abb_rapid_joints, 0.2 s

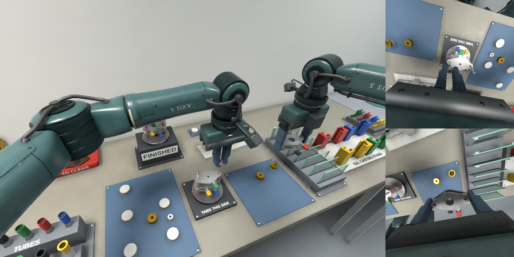R joints 101 50 -101 89 -83 88 -163, 510 -286 158, 0 0 -100, 35 -94 0, 82. L joints 86 -1 -84 73 -96 95 94, 463 -78 134, 0 0 -100, -34 94 0, 14. Torso joints 367. Base. Head 0 37. Camera 116 -1 505, 80 0 -60, -1 -100 0
T_ROB_R: MoveAbsJ [101.0,50.1,-100.8,88.6,-82.9,87.8,-162.9], vmax, fine, tool0;
T_ROB_R: g_MoveTo 82.3;
T_ROB_L: MoveAbsJ [86.1,-1.1,-83.8,73.0,-95.7,94.8,93.8], vmax, fine, tool0;
T_ROB_L: g_MoveTo 13.8;
Set_torso [366.6];
Set_base [0.0,0.0,0.0];
Set_head [-0.3,37.0];

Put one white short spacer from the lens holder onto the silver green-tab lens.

T_ROB_R: MoveAbsJ [101.0,50.1,-100.8,88.6,-82.8,87.8,-162.9], vmax, fine, tool0;
T_ROB_R: g_MoveTo 74.1;
T_ROB_L: MoveAbsJ [85.6,-1.1,-84.2,73.1,-96.1,94.3,93.8], vmax, fine, tool0;
T_ROB_L: g_MoveTo 8.7;
Set_base [0.0,-0.2,0.0];
